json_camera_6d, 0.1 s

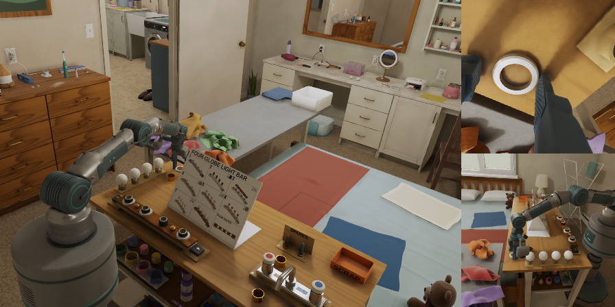R -306 73 2077, -14 78 61, -93 -31 19, 70. Base. Camera 1863, 7 -88 -46
{"arm": {"position": [-0.306, 0.073, 2.077], "rotation": [-0.336, 0.540, -0.772, -0.932, -0.311, 0.188], "gripper": 0.070}, "base": [0.000, 0.000, 0.000]}

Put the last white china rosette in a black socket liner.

{"arm": {"position": [-0.306, 0.073, 2.077], "rotation": [-0.336, 0.540, -0.772, -0.932, -0.311, 0.188], "gripper": 0.048}, "base": [0.000, 0.000, 0.000]}
